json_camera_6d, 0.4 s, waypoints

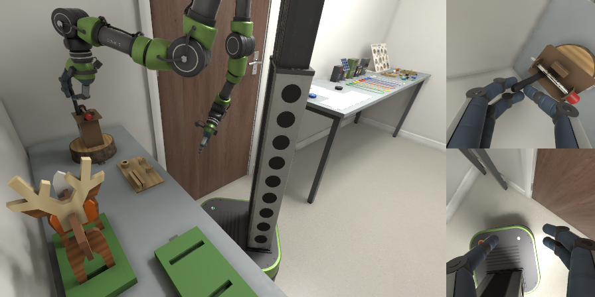R -117 -8 1267, -37 80 47, 16 -45 88, 70, tips 0 -44 145, 12 43 146, -12 43 146. L -514 -186 775, -64 51 57, 69 71 13, 3, tips 0 13 144, 12 -14 147, -12 0 144. Base. Camera 1312, 5 -85 -52
{"right": {"position": [-0.117, -0.008, 1.267], "rotation": [-0.916, -0.399, -0.040, 0.156, -0.446, 0.881], "gripper": 0.070, "thumb": [0.000, -0.044, 0.145], "index": [0.012, 0.043, 0.146], "middle": [-0.012, 0.043, 0.146]}, "left": {"position": [-0.514, -0.186, 0.775], "rotation": [0.339, -0.478, 0.810, 0.690, 0.712, 0.132], "gripper": 0.003, "thumb": [0.000, 0.013, 0.144], "index": [0.012, -0.014, 0.147], "middle": [-0.012, 0.000, 0.144]}, "base": [0.000, 0.000, 0.000]}

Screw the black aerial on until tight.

{"right": {"position": [-0.117, -0.008, 1.267], "rotation": [-0.917, -0.398, -0.040, 0.156, -0.446, 0.881], "gripper": 0.070, "thumb": [0.000, -0.044, 0.145], "index": [0.012, 0.043, 0.146], "middle": [-0.012, 0.043, 0.146]}, "left": {"position": [-0.521, -0.187, 0.777], "rotation": [0.983, -0.058, 0.176, 0.111, 0.946, -0.305], "gripper": 0.000, "thumb": [0.000, 0.008, 0.142], "index": [0.012, -0.003, 0.143], "middle": [-0.012, 0.000, 0.143]}, "base": [0.000, 0.000, 0.000]}
